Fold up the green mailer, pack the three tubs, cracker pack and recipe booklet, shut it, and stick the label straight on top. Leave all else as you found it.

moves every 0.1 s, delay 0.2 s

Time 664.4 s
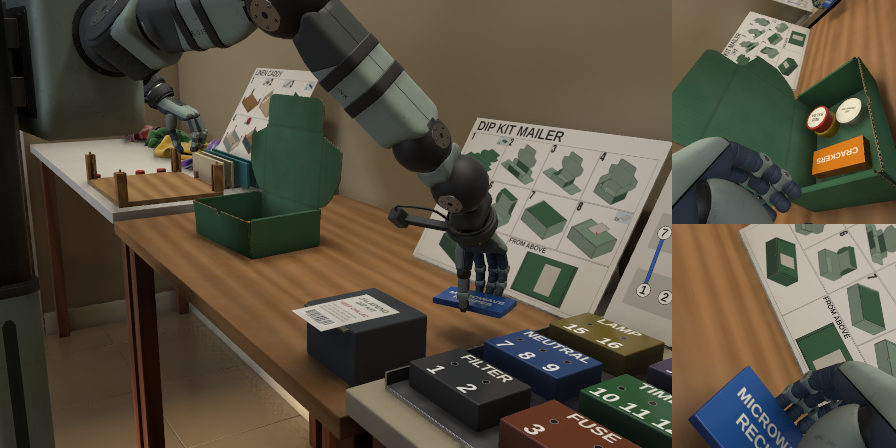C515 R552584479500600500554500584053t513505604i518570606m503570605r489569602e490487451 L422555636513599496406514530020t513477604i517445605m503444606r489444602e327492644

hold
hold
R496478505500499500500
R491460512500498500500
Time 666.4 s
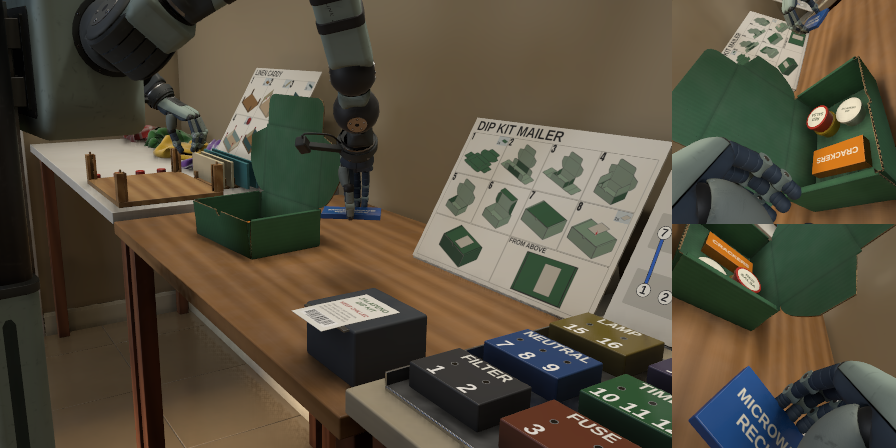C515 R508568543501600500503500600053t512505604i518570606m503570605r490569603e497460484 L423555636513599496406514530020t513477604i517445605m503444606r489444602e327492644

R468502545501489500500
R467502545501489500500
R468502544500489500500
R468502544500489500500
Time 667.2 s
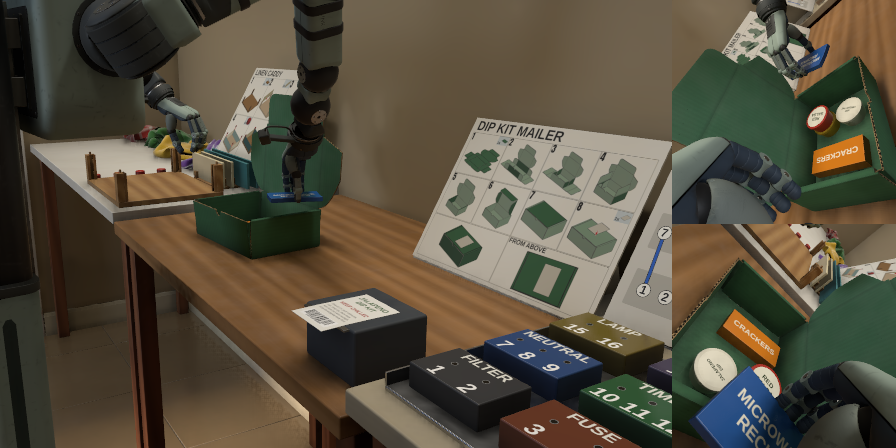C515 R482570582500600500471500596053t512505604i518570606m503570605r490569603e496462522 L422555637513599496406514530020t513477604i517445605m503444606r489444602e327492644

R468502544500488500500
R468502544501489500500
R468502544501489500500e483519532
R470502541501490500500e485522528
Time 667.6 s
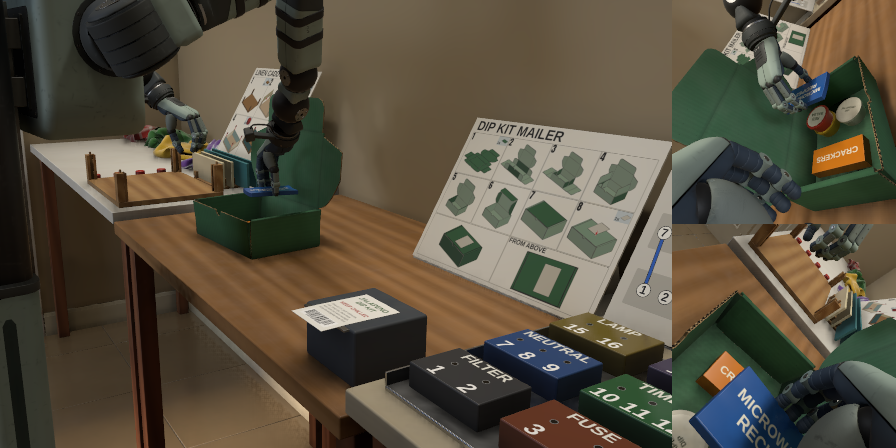C515 R468572601500600499455501589053t512505604i518570606m503570605r490569603e489466539 L422555637513599496406514530020t513477604i517445605m503444606r489444602e327492644

R482501525500494500500e491515516
R493500508e496506506
R500499499501500500500
hold
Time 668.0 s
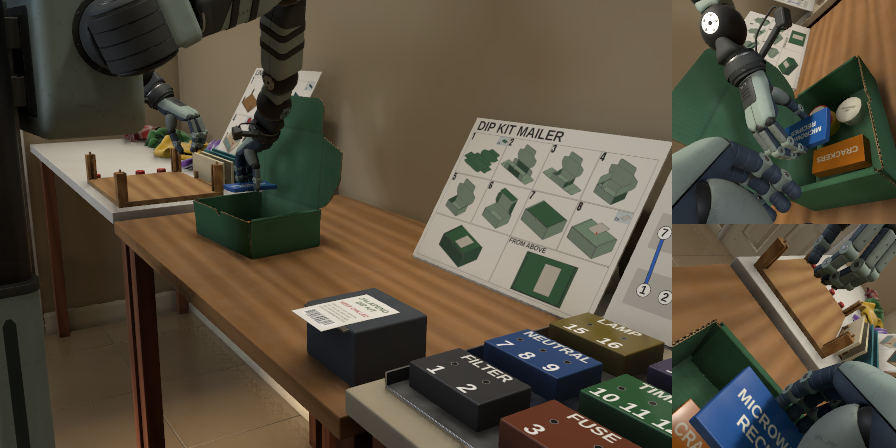C515 R457573618500600499443501582052t512505604i518570606m503570605r490569603e482473550 L422555637513599496406514530020t513477604i517445605m503444606r489444602e327492644

R501501498
R500510499
R500520499500499500500
R500527499
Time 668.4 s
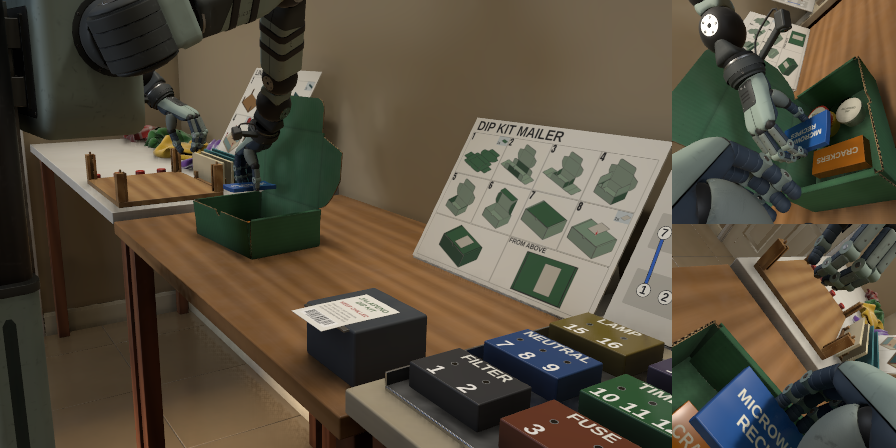C515 R457573618500600500443500582052t512505604i518570606m503570605r490569603e483474551 L422555636513599496406514530020t513477604i517445605m503444606r489444602e327492644

R500528499
R500525498t501521498m501493499r499497499
R500520498
R499515499
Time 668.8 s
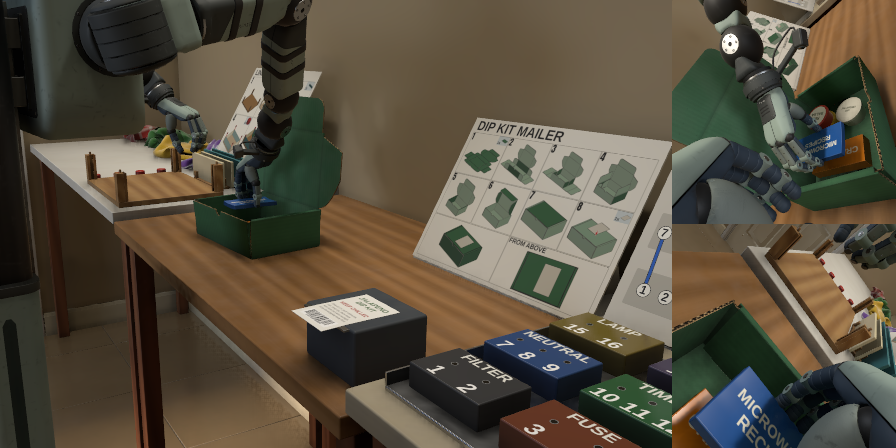C515 R457583618500600500443500582052t512505604i518570606m503570605r490569603e483482553 L422555637513599496406514530020t513477604i517445605m503444606r489444602e327492644

R500511499
R500506498
hold
hold
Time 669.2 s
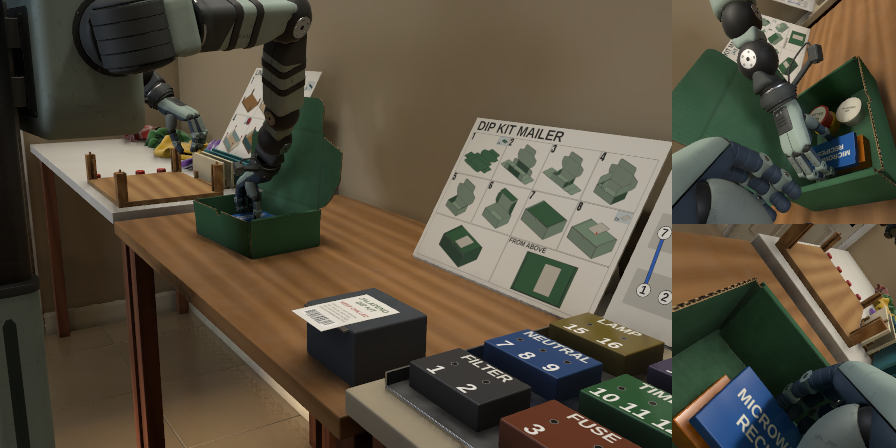C515 R457591618500600500442500582053t513505604i518570606m504570605r489569602e483488555 L422555636513599496406514530020t513477604i517445605m503444606r489444602e327492644

hold
hold
hold
R500500498
R501500498
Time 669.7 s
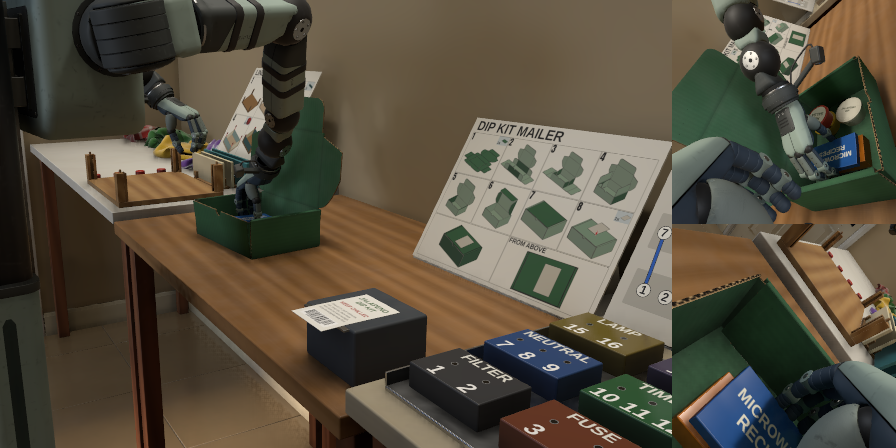C515 R457591618500600500443500582053t513505604i518570606m504570605r489569602e483489555 L422555637513599496406514530020t513477604i517445605m503444606r489444602e327492644

hold
hold
hold
Rt500511500i499494500m500497500r500498500
Rt499500500i500499500m500499500r500500501
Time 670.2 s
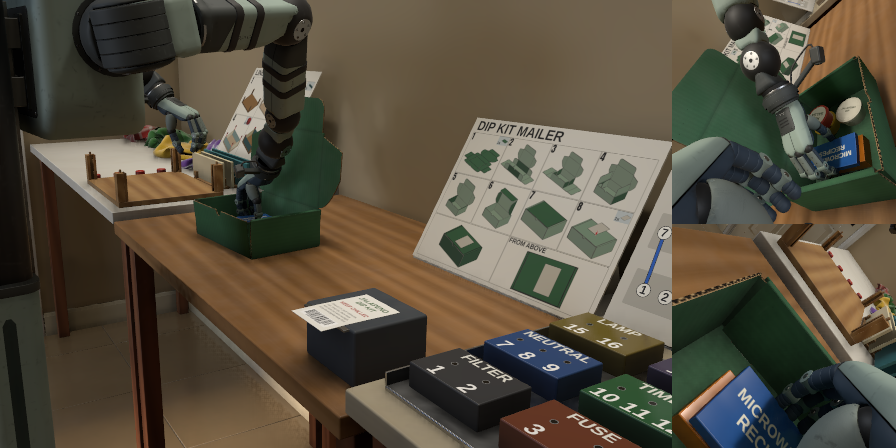C515 R457591618500600500443500582053t513505604i518570606m504570605r489569602e483489555 L422555637513599496406514530020t513477604i517445605m503444606r489444602e327492644

Rt500499500i500501500m500501500r500501500
hold
Rt501500500i500501500m500501500r500501499
Ri500501500m500501500r500502500
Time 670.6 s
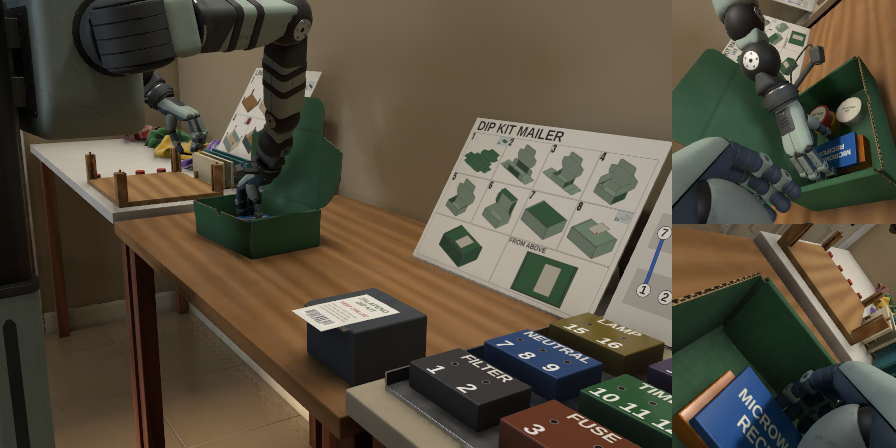C515 R457591618500600500443500582056t512502604i518571606m504571606r489570602e483489555 L422555637513599496406514530020t513477604i517445605m503444606r489444602e327492644

Rt500496500i500506500m500505500r500505500
Rt500493500i500509500m500509500r500510500
Rt500495500i500507500
Rt500499500r501506500
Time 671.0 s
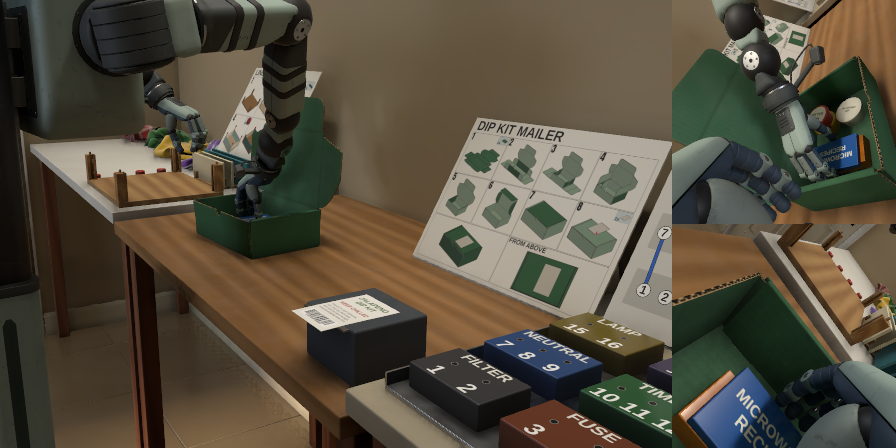C515 R457591618500600500443500582061t513500604i518575606m504574606r489573602e483489555 L422555637513599496406514530020t513477604i517445605m503444606r489444602e327492644

hold
hold
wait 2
R499476498
R500453497500501500500t500501500
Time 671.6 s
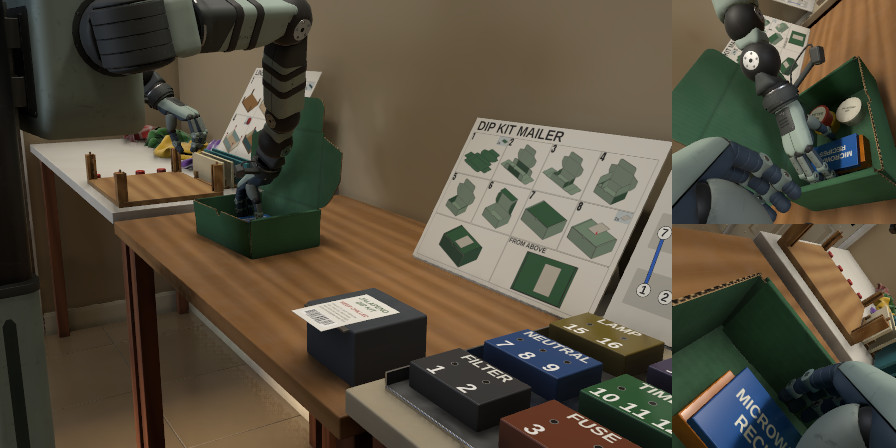C515 R457591618500600500443500582070t513498604i518580606m504580606r490581602e483489555 L422555637513599496406514530020t513477604i517445605m503444606r489444602e327492644

R504445491501505502500
R509450482502509504500
R518459471503516508500e523470459
R524466462504522511500e529478448
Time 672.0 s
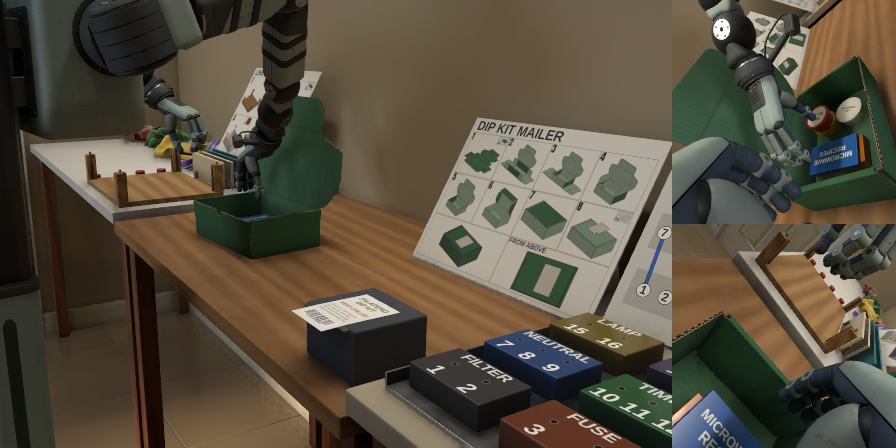C515 R458574616498600501447498585069t513499604i518580606m504580606r490581602e483476550 L422555637513599496406514530020t513477604i517445605m503444606r489444602e327492644

R527471457504524512500e528483443
R527471456504525512500e522485440
R525472457504525512500e516487438
R524473457504524511500e511490435
